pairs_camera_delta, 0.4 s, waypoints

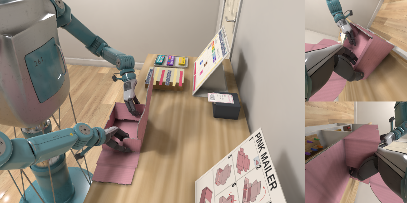R -95 176 942, 74 59 33, 9 -57 82, 11, tips 15 32 123, 19 69 129, 4 46 125. L -69 40 1086, 41 80 43, 12 -51 85, 37, tips 14 -20 124, 21 -72 125, 4 -72 124. Base. Camera 1489, 1 -83 -56

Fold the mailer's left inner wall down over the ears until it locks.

R: position x=-2 y=+11 z=+3 rotation rx=-0.2 ry=-3.9 rz=+5.8 grip=+9 thumb thumb_x=+0 thumb_y=-8 thumb_z=+1 index index_x=+1 index_y=+5 index_z=-1 middle middle_x=+0 middle_y=+9 middle_z=+0 | L: position x=-1 y=+9 z=+11 rotation rx=+3.4 ry=+9.6 rz=-13.5 grip=-26 thumb thumb_x=+3 thumb_y=-20 thumb_z=-4 index index_x=+0 index_y=+10 index_z=-1 middle middle_x=+0 middle_y=+5 middle_z=+0 | base forward=+0 left=+0 turn_left=+0.0
